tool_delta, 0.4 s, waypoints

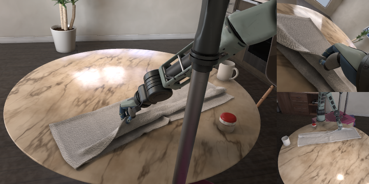R -9 545 723, 0 100 0, -76 0 65, 0, tips 14 41 100, 17 51 105, 4 48 104, -11 47 103, -23 48 92. Camera 1337, 3 50 87, 100 -5 0

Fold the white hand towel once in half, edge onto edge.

R501499498500500501500t502520488i499482493m500492497r500498500l500498500
